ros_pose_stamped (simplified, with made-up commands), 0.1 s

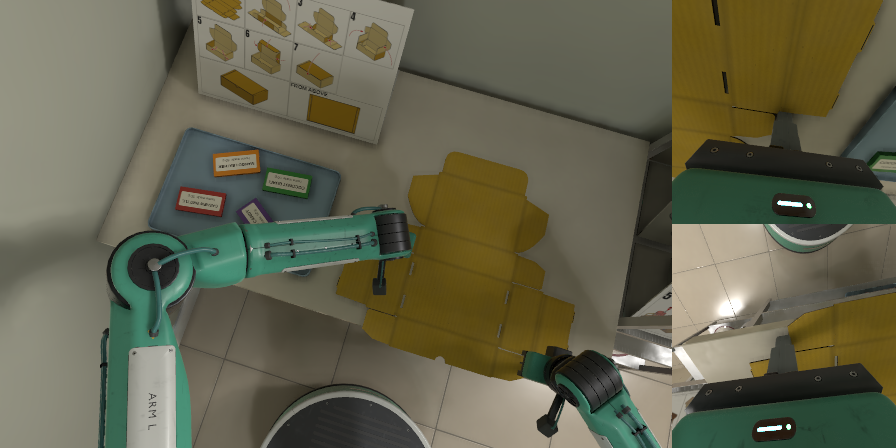R 489 -220 832, 0 0 -100, 1 100 0, 0. L 646 139 834, 15 0 -99, 0 100 0, 0. Base. Camera 443 180 1798, 21 6 -98, 30 -95 1
right_pose: {position: {x: 0.4887, y: -0.2199, z: 0.8323}, orientation: {x: 0.003, y: 1.000, z: 0.000, w: 0.002}}
right_gripper: {position: 0.0000}
left_pose: {position: {x: 0.6459, y: 0.1391, z: 0.8338}, orientation: {x: -0.002, y: 0.997, z: -0.002, w: 0.074}}
left_gripper: {position: 0.0000}
base: {forward: 0.0000, left: 0.0000, turn_left: 0.000}

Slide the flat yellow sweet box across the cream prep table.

right_pose: {position: {x: 0.4614, y: -0.2038, z: 0.8296}, orientation: {x: 0.003, y: 1.000, z: 0.002, w: 0.000}}
left_pose: {position: {x: 0.6192, y: 0.1532, z: 0.8329}, orientation: {x: -0.002, y: 0.997, z: -0.002, w: 0.072}}
left_gripper: {position: 0.0002}
base: {forward: 0.0001, left: -0.0001, turn_left: 0.000}
